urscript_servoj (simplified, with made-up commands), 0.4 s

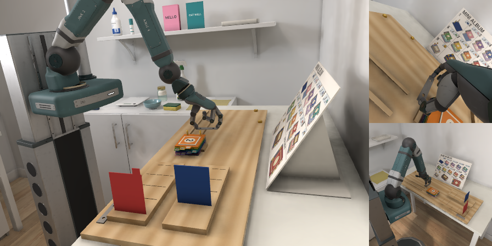R joints -25 36 126 -18 6, 494 225 63, -4 5 -100, 94 35 -2, 42, tips 15 9 118, 15 88 118, 6 45 63. Torso joints 723. Base. Camera 992 -650 414, -53 79 -31, 84 53 -9
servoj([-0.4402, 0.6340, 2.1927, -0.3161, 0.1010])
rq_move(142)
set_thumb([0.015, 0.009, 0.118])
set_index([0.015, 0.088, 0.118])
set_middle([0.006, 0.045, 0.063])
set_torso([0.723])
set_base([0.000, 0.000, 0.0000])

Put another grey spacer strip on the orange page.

servoj([-0.3539, 0.5230, 2.3667, -0.4164, 0.1065])
rq_move(183)
set_thumb([0.015, 0.016, 0.117])
set_index([0.016, 0.077, 0.118])
set_middle([0.006, 0.045, 0.062])
set_base([0.000, 0.000, -0.0002])
